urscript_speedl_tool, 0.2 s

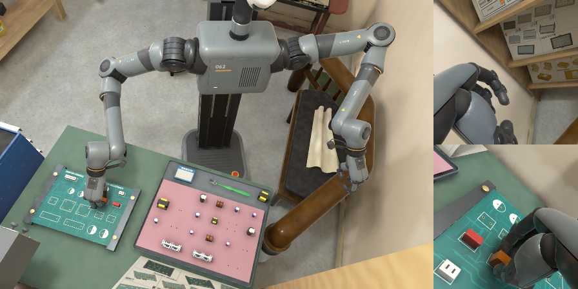R -349 1122 368, -2 100 -1, -20 -1 -98, 10, tips 17 33 124, 25 60 124, 6 59 125, -14 42 57. L 562 981 415, 0 100 -1, -36 1 93, 11, tips 17 -28 107, 26 -65 109, 6 -44 75, -13 -40 66. Base. Camera 1164, 7 87 49, 100 -8 0

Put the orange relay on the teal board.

speedl(in_tool([0.000, 0.001, 0.004, 0.00, 0.00, 0.00]), a=5) # right
rq_move(225) # right
set_thumb([0.000, -0.029, 0.006]) # right
set_index([0.000, 0.019, 0.003]) # right
set_middle([0.000, 0.024, 0.006]) # right
set_ring([0.000, 0.000, 0.000]) # right
speedl(in_tool([0.000, 0.000, 0.000, 0.00, 0.00, 0.00]), a=5) # left
rq_move(226) # left
set_thumb([0.000, 0.000, 0.000]) # left
set_index([0.000, 0.000, 0.000]) # left
set_middle([0.000, 0.000, 0.000]) # left
set_ring([0.000, 0.000, 0.000]) # left
set_base([0.000, 0.000, 0.00])
